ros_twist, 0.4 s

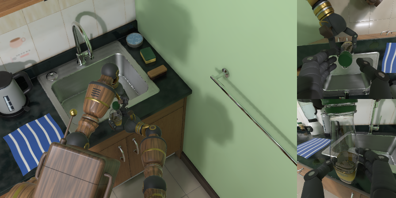R 745 133 259, 35 91 -21, 93 -36 -1, 49, tips 0 -33 144, 23 31 147, 0 33 146, -23 33 146. L 742 121 380, 0 0 -100, -58 82 0, 51, tips 0 35 145, 23 -34 146, 0 -33 147, -23 -33 147. Camera -313 -319 1884, 59 15 -79, 22 -98 -3

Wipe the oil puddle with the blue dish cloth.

right_twist: {linear: {x: 0.002, y: 0.001, z: -0.014}, angular: {x: 0.00, y: 0.00, z: -0.03}}
right_gripper: {position: 0.034}
right_thumb: {thumb_x: 0.000, thumb_y: 0.000, thumb_z: 0.000}
right_index: {index_x: 0.000, index_y: 0.000, index_z: 0.000}
right_middle: {middle_x: 0.000, middle_y: 0.000, middle_z: 0.000}
right_ring: {ring_x: 0.000, ring_y: 0.000, ring_z: 0.000}
left_twist: {linear: {x: -0.002, y: 0.020, z: 0.067}, angular: {x: -0.07, y: -0.13, z: 0.14}}
left_gripper: {position: 0.060}
left_thumb: {thumb_x: 0.000, thumb_y: 0.006, thumb_z: 0.000}
left_index: {index_x: 0.000, index_y: -0.006, index_z: 0.000}
left_middle: {middle_x: 0.000, middle_y: -0.006, middle_z: 0.000}
left_ring: {ring_x: 0.000, ring_y: -0.006, ring_z: 0.000}
